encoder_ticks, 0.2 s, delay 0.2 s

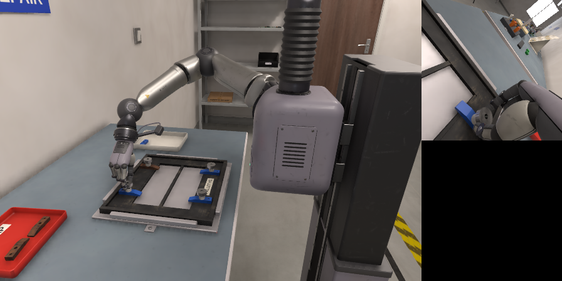R joints 115 41 52 102 141 41 118, 457 -33 43, 1 0 -100, -4 100 0, 12, tips 13 21 104, 13 55 106, 6 38 53, -9 37 47. Torso joints 706. Base. Camera 124 589 458, 15 -91 -40, -99 -16 0
3358,2511,2636,3212,3647,2520,3390,12,13,21,104,13,55,106,6,38,53,-9,37,47,706,0,0,2048

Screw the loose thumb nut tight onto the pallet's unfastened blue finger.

3269,2450,2728,3071,3686,2754,3119,21,13,16,104,13,63,106,6,37,57,-9,36,50,706,0,0,2048
